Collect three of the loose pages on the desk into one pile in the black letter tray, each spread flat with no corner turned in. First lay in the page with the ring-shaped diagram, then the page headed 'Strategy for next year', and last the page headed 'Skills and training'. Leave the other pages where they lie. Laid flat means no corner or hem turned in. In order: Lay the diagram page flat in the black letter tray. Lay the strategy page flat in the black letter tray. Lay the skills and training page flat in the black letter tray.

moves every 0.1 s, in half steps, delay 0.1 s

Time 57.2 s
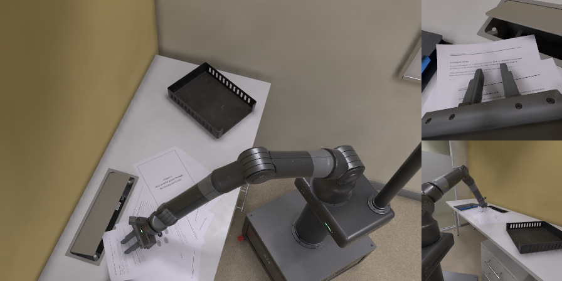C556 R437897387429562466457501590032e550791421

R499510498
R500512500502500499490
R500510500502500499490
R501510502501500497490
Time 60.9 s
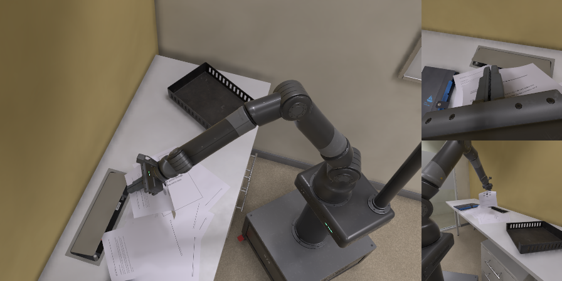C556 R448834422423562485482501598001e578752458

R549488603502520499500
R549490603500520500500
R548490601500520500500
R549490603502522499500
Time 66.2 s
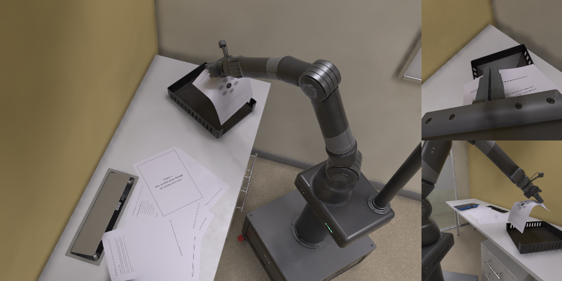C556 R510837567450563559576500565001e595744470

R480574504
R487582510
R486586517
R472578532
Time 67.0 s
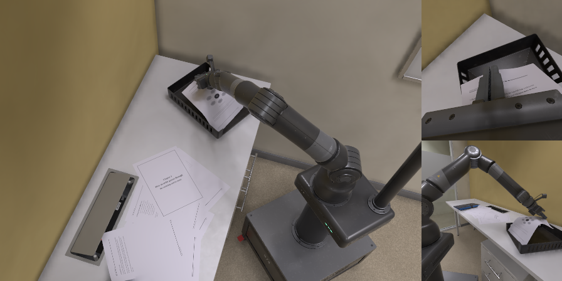C556 R498869580453563562579500561001e556776469

R467572540
R477568532501500502500
R483560522
R491552515
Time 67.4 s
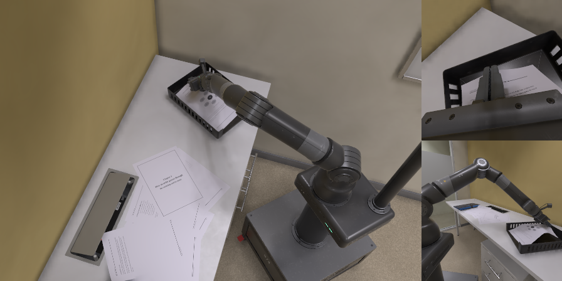C556 R492883587453563562579500561001e549788474

R494548511500500500518
R497546508
R496536506500498500500
R498522501500490500500
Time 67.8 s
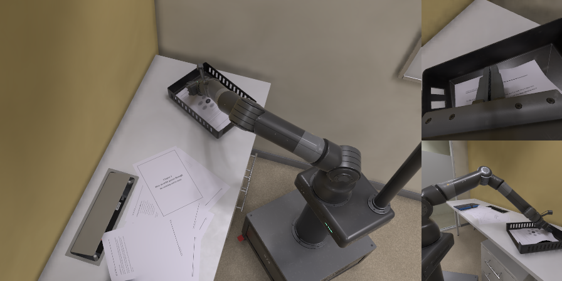C556 R490895590453563562579500561001e544800477

R500510500500484500500
R500506500
R500508500500496500500
R499506498
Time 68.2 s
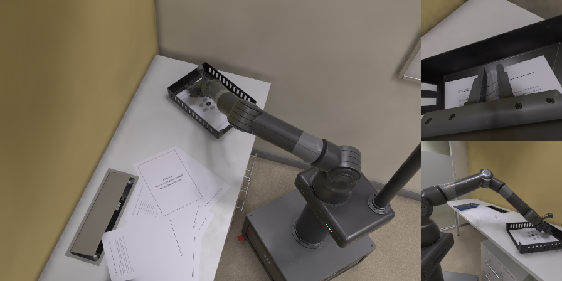C556 R490897590448563558575500567019e544802478

R500504500500500500512
R500502500
hold
hold
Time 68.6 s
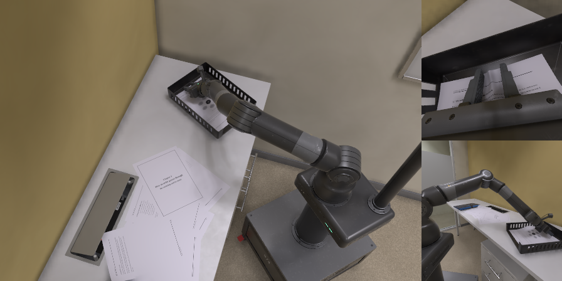C556 R490898590448563558574500567031e544803478

R500504500
hold
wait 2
R502484499
R503462497
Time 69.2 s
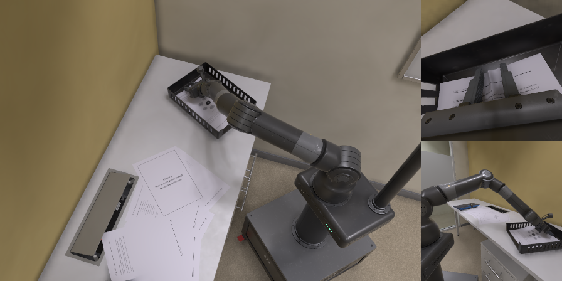C556 R490898590448563558574500567031e544803478

R509434490e518446486
R515420478e524430474
R515414459500498500500e531420461
R509420440500496500500e533418451
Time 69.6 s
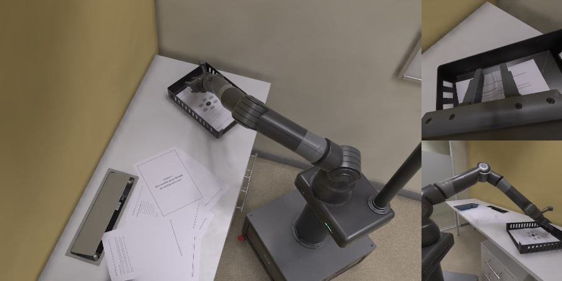C556 R492883587448563558574500567031e548792475

R495434417500488500500
R484450407500484500500
R474462400500482500500
R470470395500482500500
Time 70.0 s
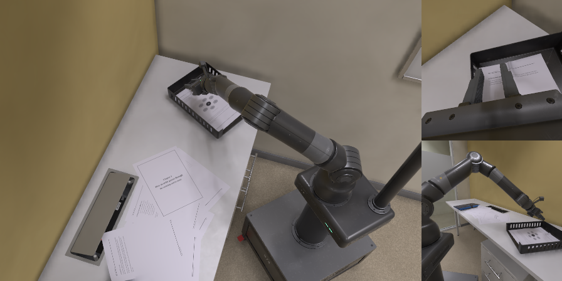C556 R490870569442562553568500574031e554777463

R470474395500482500500
R468474396500482500500
R468476396500482500500
R469478393500482500500
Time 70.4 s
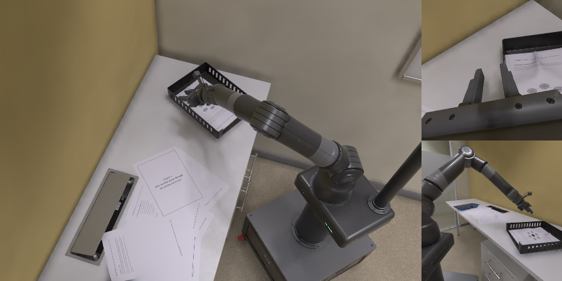C556 R484864546436562545557500582031e559769450

R469480393500482500500
R469480393500482500500
R469484393500482500500
R469486393500480500497
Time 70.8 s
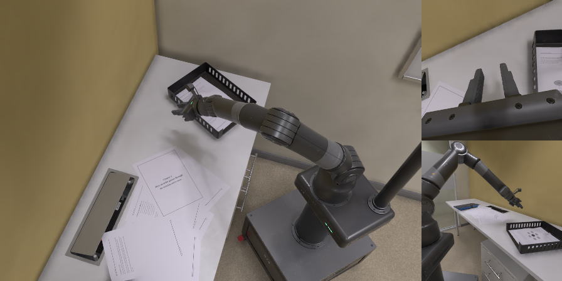C556 R478860524430562536546500589031e566763439

R469488392498480501500
R469492392498482501500
R469494392500482500500e517496453
R470496391500482500500e515500454
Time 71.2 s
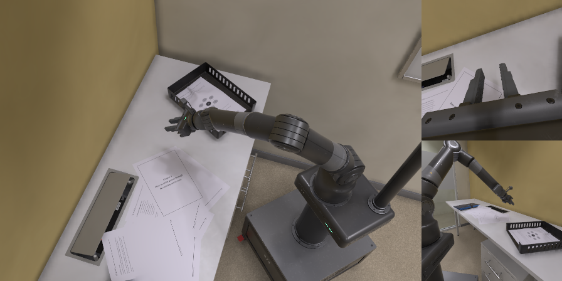C556 R471858497426562525532500595028e572760428

R470500391501480502500e514500461
R469502393501480502500e512502467
R469506393500482500500e509506466
R470510391500482500500
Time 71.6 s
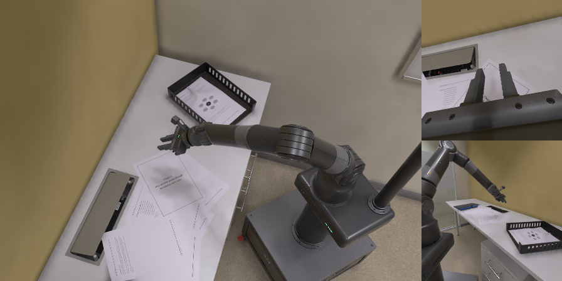C556 R465858474422562514518500598028e575760420

R470512391500482500500
R471514393500482500500
R471518393498482501500
R471520393498480501500
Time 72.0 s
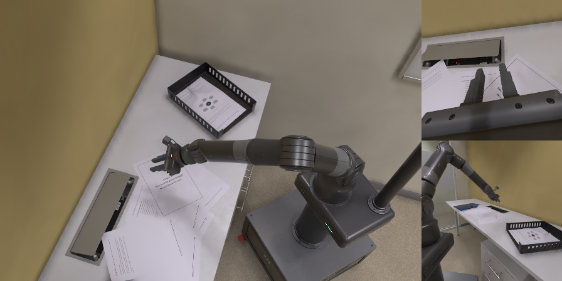C556 R460861454421562505507500600028e576762415

R471520393501480502500
R472524394501482502500
R471528393500482500500
R473528396500482500500
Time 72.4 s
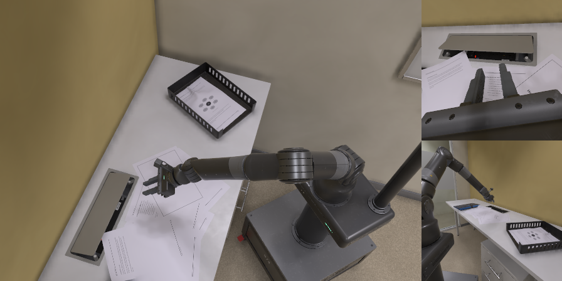C556 R453867428421561493491500600028e574769406

R473528396500482500500
R472532394500482500500
R473532396498482501500
R475532397498482501500
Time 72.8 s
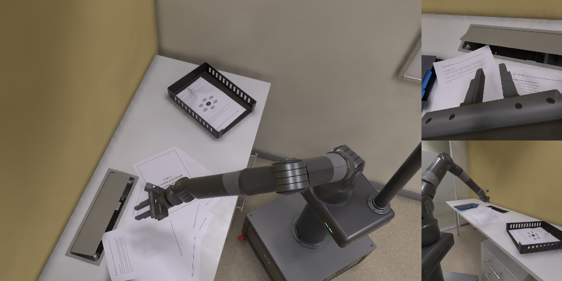C556 R447874405423561483478500598028e570776401

R477530405500484500500
R478528414501486502500
R482522434501488502500e489534481
R488516453500490500500e491524489
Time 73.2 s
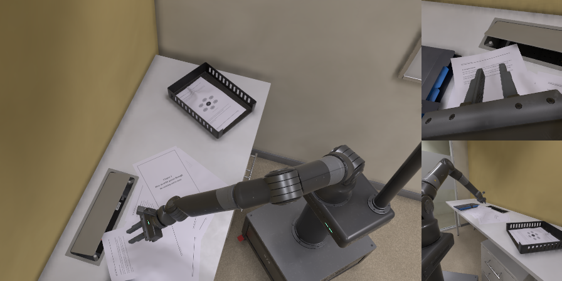C556 R443879388424561475469500595028e568782398

R492506477
hold
hold
hold
hold
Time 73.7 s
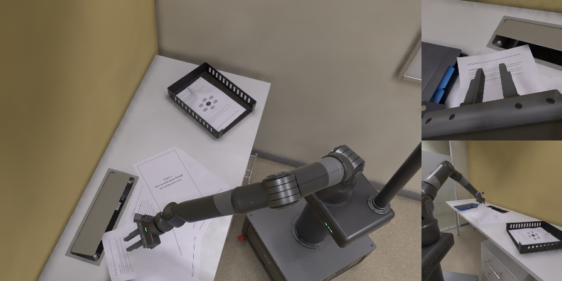C556 R442881384425561473466500594028e566785396

R489508496
R476518491
R461532486
R451538482498500501500
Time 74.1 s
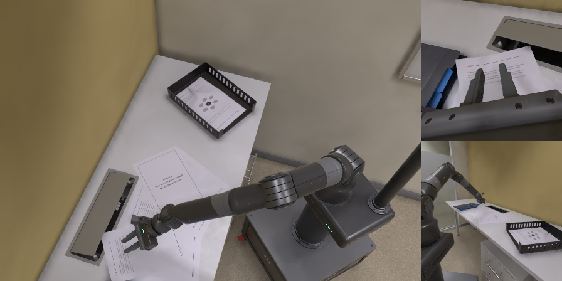C556 R439884383425561473466500594028e564787397

R446542480
R447542479
R455536482
R464528487
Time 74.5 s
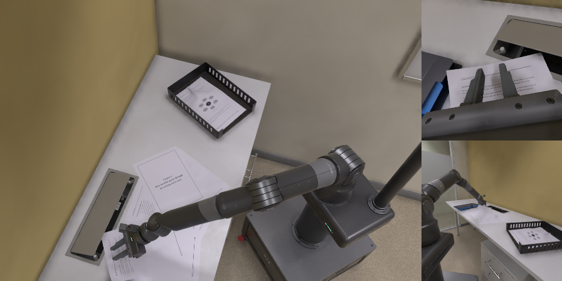C556 R426893378425560473466500594028e554802402

R477520492500498500500
R487518495
R492516497
R497518497
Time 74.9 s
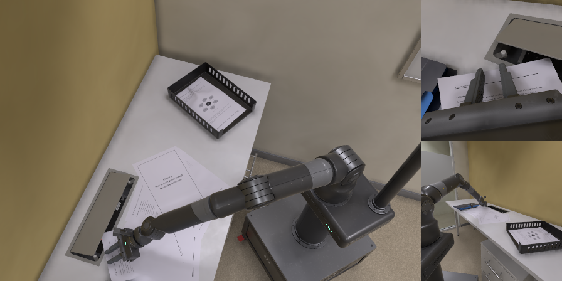C556 R423897377426561472465500594028e551806404

R498510501
R502506506
R507506517499500498500
R511506526
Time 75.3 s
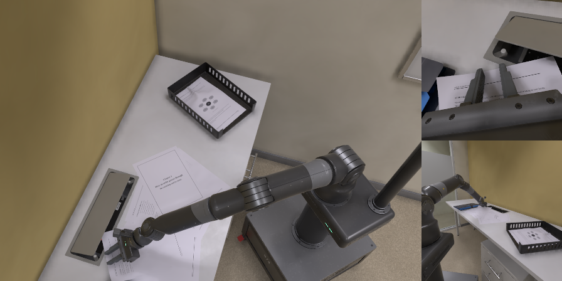C556 R423899377425560472465501594029e550808404

R513506531
R513506529
R509506522
R506506513
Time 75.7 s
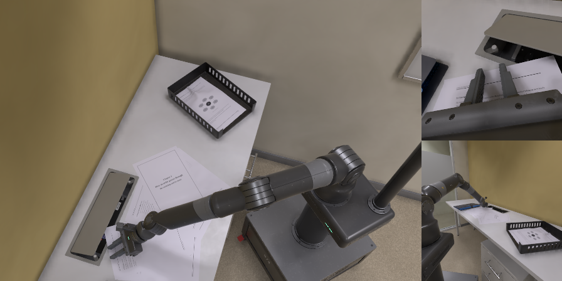C556 R425899383425560471465501594028e551806403

R505506507
R504508505502500499490
R503506503502500499490
R501506502500500500490
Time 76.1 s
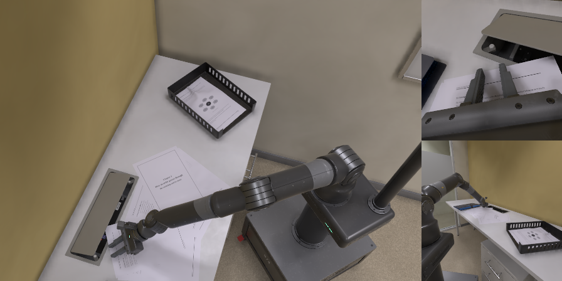C556 R425899384425560471465501594028e552805403

R501506502
hold
R503506501501502497490
R503506501501502497490
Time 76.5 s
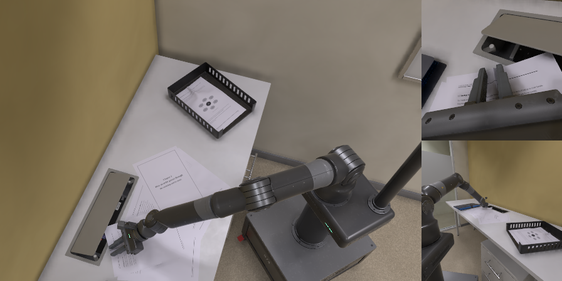C556 R425899384425560471465501594015e552806403

R501506502502500499495
hold
hold
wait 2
R511490495e509488492
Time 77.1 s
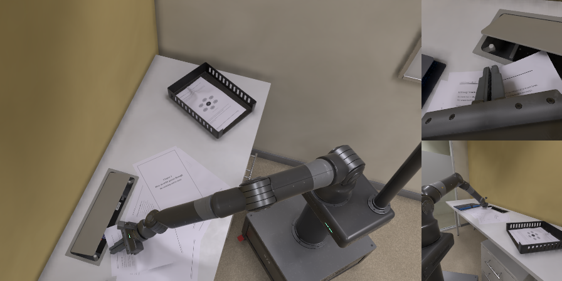C556 R425899384425560472465501594003e552805403

R521474489e518472486
R523454482e524456490
R520442485e522448501
R512424488e519438520
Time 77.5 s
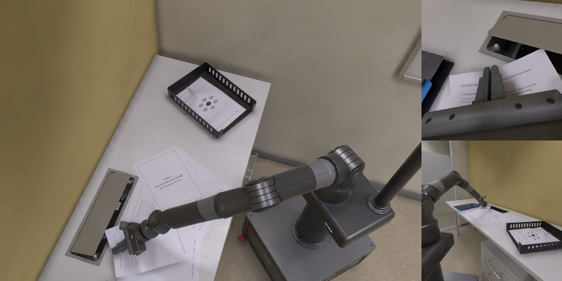C556 R429894382425560472465501594002e555800401

R502406488499500498500e513432540
R487396495e510440544
R475392498e512460523
R472394501e515478496
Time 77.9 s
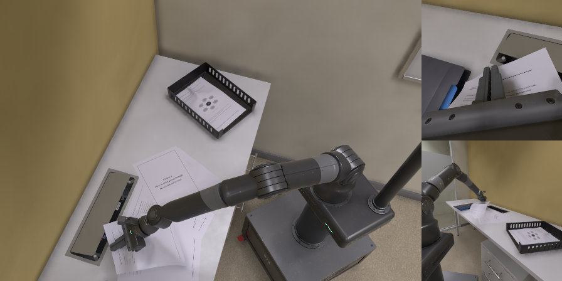C556 R428872379426561472465501594002e559786408

R476394504500500500500e520488481
R482396514
R494400527
R511416552500506500500
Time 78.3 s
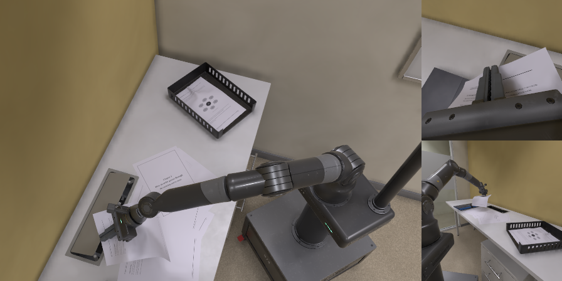C556 R424852381426561472465501594002e562783405

R528436575500514500500
R540460592500518500500
R546476598500518500500
R550488600500518500500
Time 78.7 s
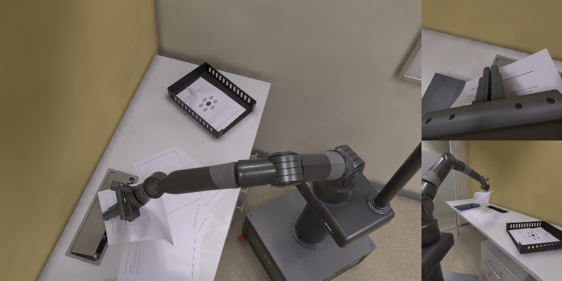C556 R428838395424561478473501596002e569772408

R552490600500518500500
R552490600501518497500e538454527
R552490600501518497500e537460525
R552492600501518497500e535464522
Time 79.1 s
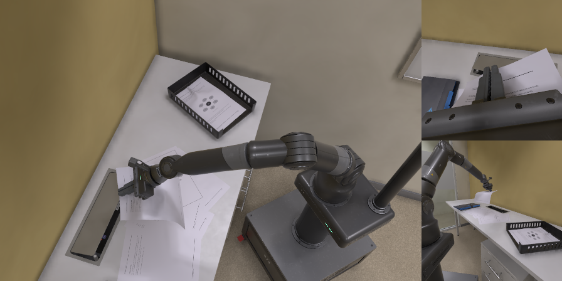C556 R440835419421561489487501599002e579757418

R552490602500518500500e534466524
R552492600500518500500e534468529
R552492602500518500500
R552492600499518498500
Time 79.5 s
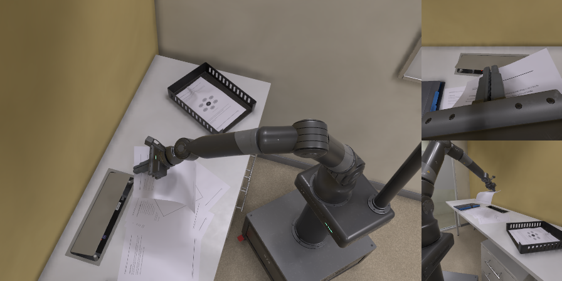C556 R451833441421561500500501600002e586750425

R552492600501518497500
R552494600502518499500
R553494599500518500500
R553494599499520498500
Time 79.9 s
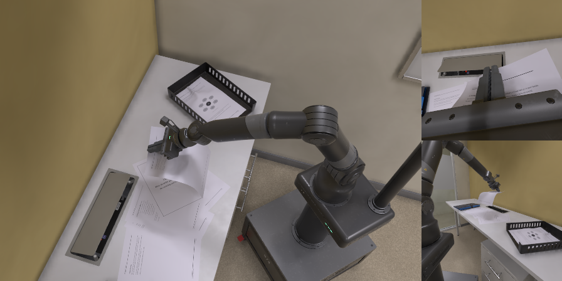C556 R461831459421561509512500599002e591746431

R553496599499518498500
R554496601500518500500
R554496601500518500500e519488520
R553496597502518499500
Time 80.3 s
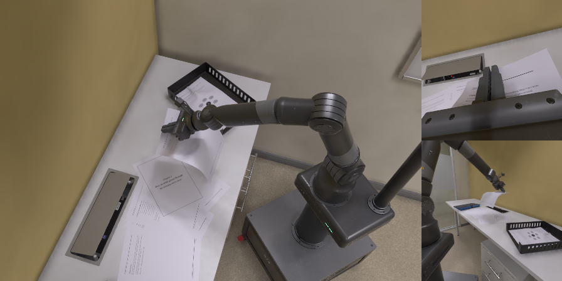C556 R473830483424561520526501596002e598741439

R553496599501518497500
R553496599499518498500
R556496600500520500500
R555498598500518500500
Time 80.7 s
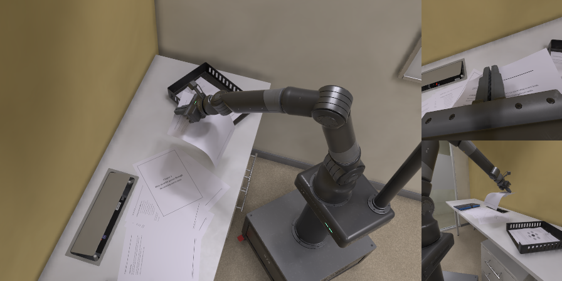C556 R484829505428562530539501592002e601739444

R553498599500518500500
R553498599502518499500
R553496597501518497500e494502516
R555496598499518498500e489504516
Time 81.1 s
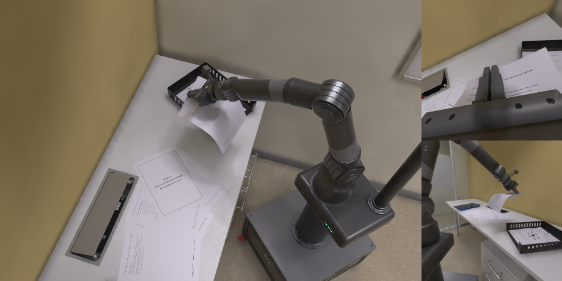C556 R496828526433562540551500586002e601739448

R555498598500518500500
R555498598500518500500
R553498597500518500500
R550498592500518500500
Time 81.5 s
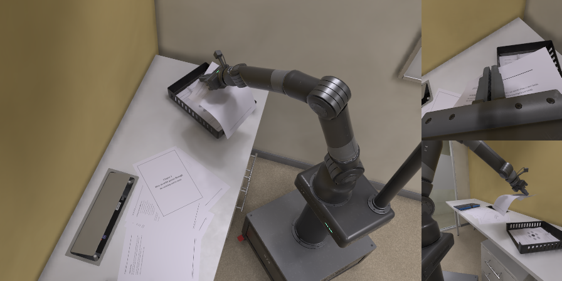C556 R507828547439563548562500579002e597741452

R546498582500516500500
R536498563500512500500
R523498544500508500500
R512498523
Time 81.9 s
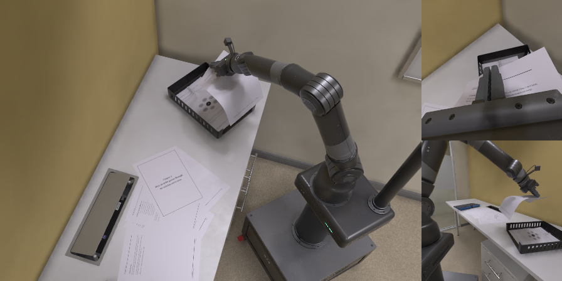C556 R515828562443563554569501572002e594742456

R506500508502502499500
hold
hold
hold
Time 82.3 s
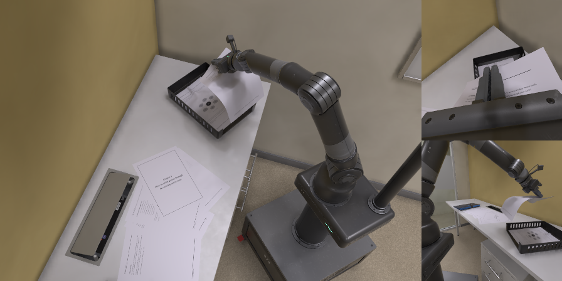C556 R517828565445563555570500571002e593743457

hold
hold
R491514510
R481532521
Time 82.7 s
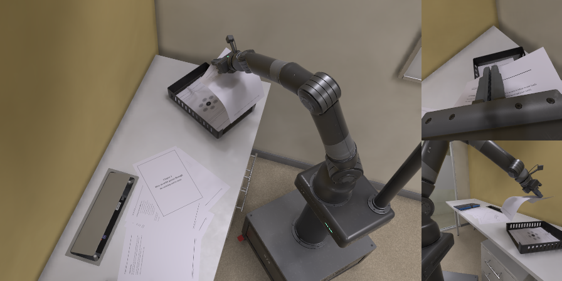C556 R517828565445562555571500571002e593743457

R471550534498498501500
R464562544e419554530
R458570549500496500500e413566535
R455574548500496500500e419570539
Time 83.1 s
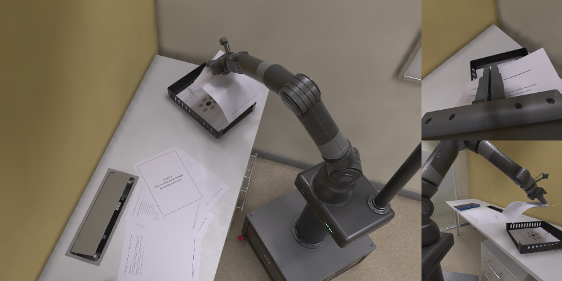C556 R510840573444563554570501572002e581750461

R461578547e428570540
R466584538499498503500e433572537
R478590525e439572526
R486594513e442572516
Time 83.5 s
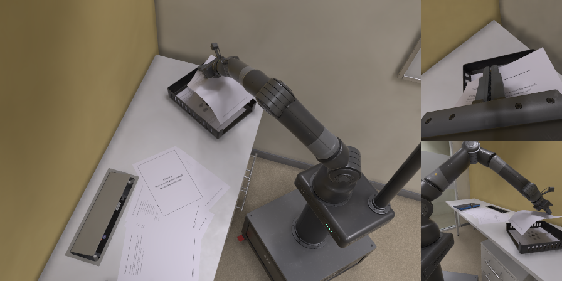C556 R502857582442563552568502573002e565765470

R486594513
R479592522502500499500
R468586531
R463580536
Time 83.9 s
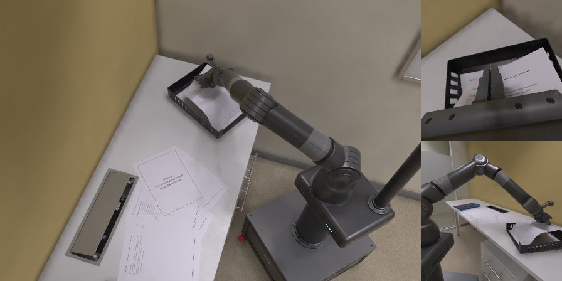C556 R498878586443563553568501573002e553781474

R471572530
R480564519500500500514
R488552512
R493540505e485542504
